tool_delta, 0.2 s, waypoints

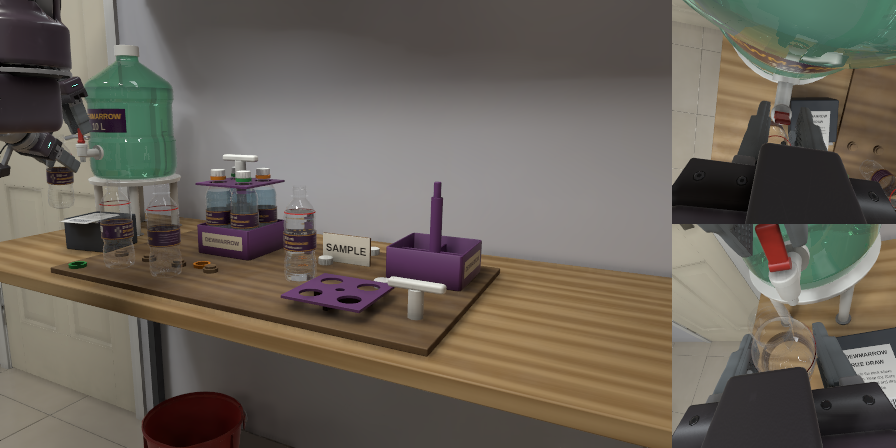R -666 116 1310, 17 52 84, 95 13 -27, 60. L -635 33 1356, 18 93 33, 88 0 -48, 30. Base. Camera 315, 0 20 98, 100 0 0

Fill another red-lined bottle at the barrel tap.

R471491533501501500497 L500500500500500500500 B500500500
